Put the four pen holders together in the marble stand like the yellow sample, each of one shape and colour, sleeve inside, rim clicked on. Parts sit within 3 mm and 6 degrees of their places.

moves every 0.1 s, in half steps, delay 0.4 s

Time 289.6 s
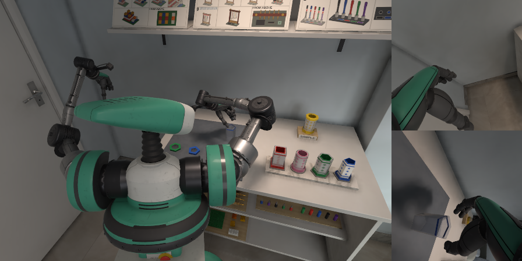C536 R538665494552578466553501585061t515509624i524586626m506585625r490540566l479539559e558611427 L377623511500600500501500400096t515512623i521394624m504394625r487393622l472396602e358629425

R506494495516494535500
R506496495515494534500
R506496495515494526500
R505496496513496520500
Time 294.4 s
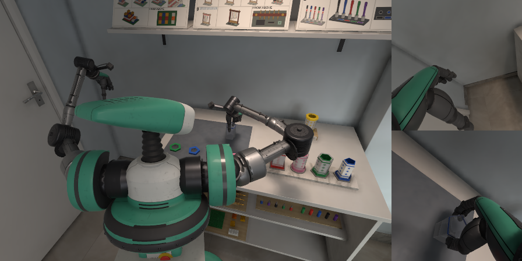C536 R539672493499600500533500594042t515517624i524573625m506575625r490542557l478541551e582625401 L377623512500600500501500400096t515512623i521394624m504394625r487393622l472396602e358629425

R562498476t501511499i499494499m500494499
R566498475t501509499i499495499m500496499
R566498475t501508499i499496499
R565498474500500497500r499500501l500500501
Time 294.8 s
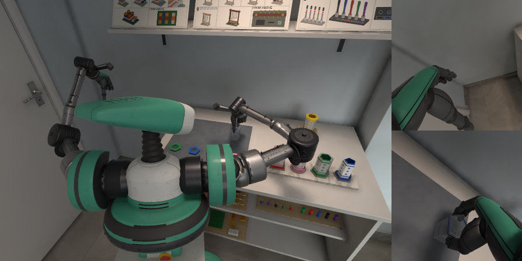C536 R546672490499600500533500595042t515517624i524573626m506575625r490543556l478541551e585626396 L377623512500600500501500400096t515512623i521394624m504394625r487393622l472396602e358629425

R565500474t500510499i499495499
R565498474t500513498i499494499m501494499
R566498475t501518497i499491499m501492498r500500499l501500500
R566498475t501519497
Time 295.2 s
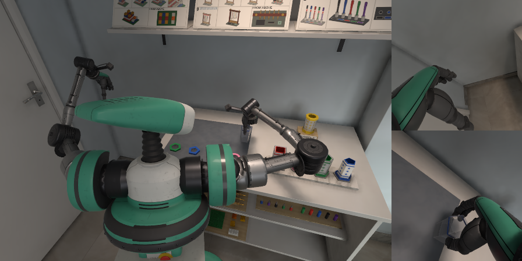C536 R559672484499600500533500595043t516516625i524573626m506575625r490543556l478541551e588630385 L377623511500600500501500400096t515512623i521394624m504394625r487393622l472396602e358629425

R565498476t501518497i498491498l500500499
R564498475t501513498i498493498m500493498
R565498474t501509499i498495499m500495499e499518466 Le500498500
R565498474t501508499e497520470
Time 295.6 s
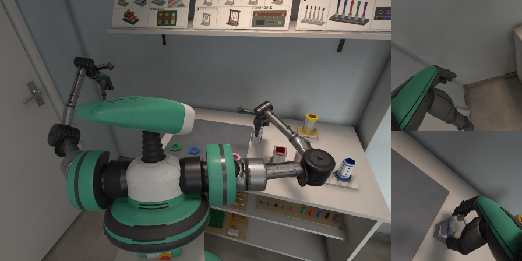C536 R573672478500600500533500595042t515516624i524573626m506575626r490543557l478541552e589633375 L377623511500600500501500400096t515512623i521394624m504394625r487393622l472396602e358629425

R565496476t501511498i499494499l501500500
R565498476t501514498i499492499m500493498
R565500474t501516498m500492498
R565496474t501517497i499491498
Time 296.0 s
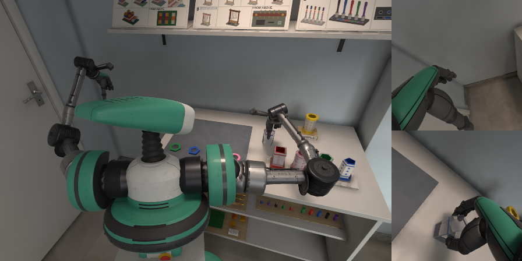C536 R587672473500600500533500595043t515516625i524573626m506575626r490543556l478541551e589636367 L377623512500600500501500400096t515512623i521394624m504394625r487393622l472396602e358629425

R564492472t501516497
R561486472t500510499i499494499m500495499
R557480472t500509499i499495499
R552474473t500511499e497512492
